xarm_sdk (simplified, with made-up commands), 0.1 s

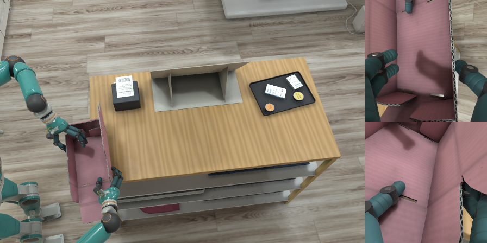R 536 -81 851, 3 92 -39, 90 14 42, 60, tips 0 -39 145, 12 38 146, -12 38 147. L 432 67 896, 35 -53 -77, -87 12 -47, 79, tips 0 49 145, 12 -47 146, -12 -48 147. Base. Camera 697 -610 2203, 14 45 -88, 96 -27 1
right.set_servo_cartesian([536.0, -80.9, 851.3, 132.9, -55.1, 140.7])
right.set_gripper_position(401)
right.move_thumb(0.0, -38.6, 145.2)
right.move_index(11.5, 38.0, 146.4)
right.move_middle(-11.5, 38.0, 146.7)
left.set_servo_cartesian([431.9, 67.0, 896.5, -148.4, -25.2, -112.3])
left.set_gripper_position(533)
left.move_thumb(0.0, 48.7, 145.4)
left.move_index(11.5, -47.5, 146.5)
left.move_middle(-11.5, -47.6, 146.8)
base.move(0.0, 0.0, 0.0)

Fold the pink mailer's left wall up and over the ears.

right.set_servo_cartesian([536.9, -80.0, 840.1, 132.3, -53.7, 140.8])
right.set_gripper_position(419)
right.move_thumb(0.0, -43.5, 146.0)
right.move_index(11.5, 32.5, 146.4)
right.move_middle(-11.5, 37.6, 146.8)
left.set_servo_cartesian([417.8, 68.4, 902.4, -148.5, -25.3, -112.1])
left.set_gripper_position(568)
left.move_thumb(0.0, 51.7, 145.4)
left.move_index(11.5, -49.7, 146.4)
left.move_middle(-11.5, -49.8, 146.7)
